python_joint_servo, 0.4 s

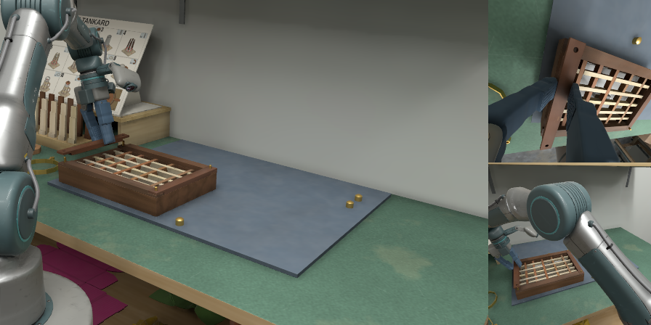R joints -36 43 69 -14 79 -139, 572 324 95, 0 -30 -95, -1 -95 30, 22. Torso joints 78. Base. Camera -371 -696 506, 80 51 -32, 55 -83 6
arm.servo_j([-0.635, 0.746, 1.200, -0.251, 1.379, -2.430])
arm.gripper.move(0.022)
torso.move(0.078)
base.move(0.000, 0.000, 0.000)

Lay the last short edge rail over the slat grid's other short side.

arm.servo_j([-0.633, 0.749, 1.207, -0.245, 1.370, -2.432])
arm.gripper.move(0.000)
